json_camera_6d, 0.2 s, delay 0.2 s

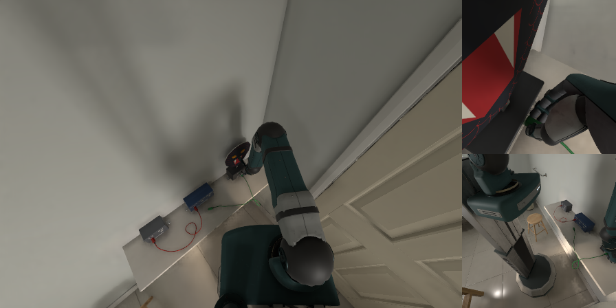R 71 129 1122, -56 47 68, 67 -22 71, 10, tips 13 35 124, 20 59 125, 4 59 125. Base. Camera 1029, 0 -59 -81
{"arm": {"position": [0.071, 0.129, 1.122], "rotation": [-0.484, -0.853, 0.193, 0.669, -0.219, 0.710], "gripper": 0.010, "thumb": [0.013, 0.035, 0.124], "index": [0.020, 0.059, 0.125], "middle": [0.004, 0.059, 0.125]}, "base": [0.000, 0.000, 0.000]}

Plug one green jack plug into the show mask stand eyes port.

{"arm": {"position": [0.084, 0.120, 1.104], "rotation": [-0.477, -0.857, 0.194, 0.678, -0.218, 0.702], "gripper": 0.034, "thumb": [0.014, 0.023, 0.124], "index": [0.020, 0.071, 0.125], "middle": [0.004, 0.071, 0.125]}, "base": [0.000, 0.000, 0.000]}
